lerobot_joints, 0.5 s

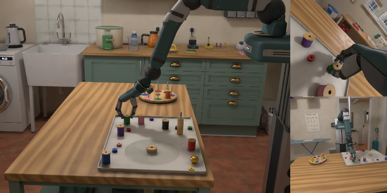R joints -7 76 84 -18 0, 661 84 909, 0 0 -100, 99 11 0, 25, tips 15 26 124, 24 67 126, 6 66 125. Torso joints 911. Base. Camera 399 1516 1469, 12 -94 -31, -99 -13 2
{"j1.pos": -6.5, "j2.pos": 76.4, "j3.pos": 84.1, "j4.pos": -17.7, "j5.pos": 0.0, "grip.pos": 26, "thumb_x.pos": 14.9, "thumb_y.pos": 26.5, "thumb_z.pos": 124.3, "index_x.pos": 24.0, "index_y.pos": 66.6, "index_z.pos": 125.6, "middle_x.pos": 5.9, "middle_y.pos": 66.5, "middle_z.pos": 125.1, "t1.pos": 911.1, "forward.pos": 0.0, "left.pos": 0.0, "turn_left.pos": 0.0}

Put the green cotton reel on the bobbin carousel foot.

{"j1.pos": -3.3, "j2.pos": 66.7, "j3.pos": 94.2, "j4.pos": -18.0, "j5.pos": 0.0, "grip.pos": 10, "thumb_x.pos": 15.8, "thumb_y.pos": 38.1, "thumb_z.pos": 121.6, "index_x.pos": 23.1, "index_y.pos": 60.4, "index_z.pos": 124.1, "middle_x.pos": 5.9, "middle_y.pos": 60.5, "middle_z.pos": 123.3, "t1.pos": 911.1, "forward.pos": 0.1, "left.pos": 0.0, "turn_left.pos": 0.0}
